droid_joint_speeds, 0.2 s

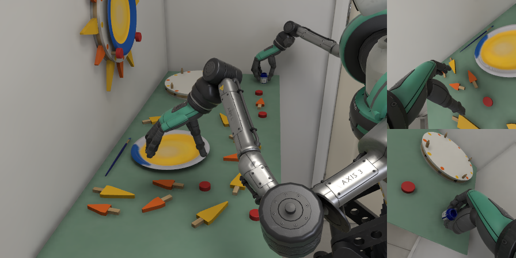R joints -10 60 49 68 79 -74 -44, 362 -711 24, -1 0 -100, 100 -1 -1, 24, tips 15 26 125, 21 66 125, 4 64 125, -12 59 122, -27 61 109. L joints 69 36 -52 116 39 -98 57, 532 95 131, 0 0 -100, -100 0 0, 96, tips 15 12 123, 21 -106 124, 4 -106 125, -13 -107 122, -28 -104 102. Torso joints 191. Base. Camera 331 878 603, 18 -87 -46, -98 -19 -3

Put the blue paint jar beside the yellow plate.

[-0.05, 0.06, 0.16, 0.12, -0.02, -0.15, 0.13, 0.90, 0.000, 0.007, 0.001, 0.000, 0.000, 0.000, 0.000, 0.000, 0.000, 0.000, 0.000, 0.000, 0.000, 0.000, 0.000, 0.00, 0.00, 0.00, 0.00, 0.00, 0.00, 0.00, 0.00, 0.000, 0.000, 0.000, 0.000, 0.000, 0.000, 0.000, 0.000, 0.000, 0.000, 0.000, 0.000, 0.000, 0.000, 0.000, 0.000, 0.000, 0.000, 0.00]
